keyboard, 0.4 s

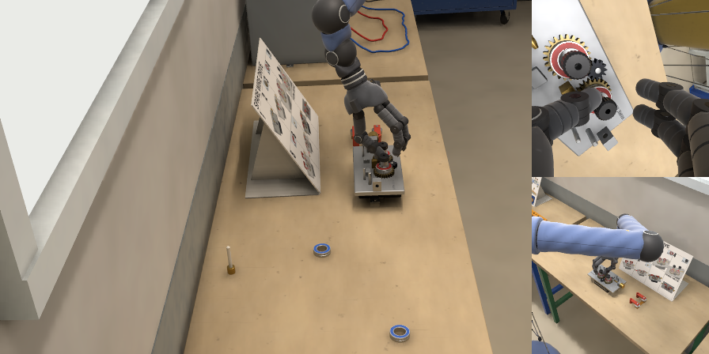R 218 1002 1724, 40 87 -28, 73 -49 -49, 35, tips 0 -32 178, 15 26 178, -15 25 178. Base. Camera 1124, -4 52 85, 100 8 0

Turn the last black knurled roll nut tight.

> d28 s18 x9 thumb 0 4 -2
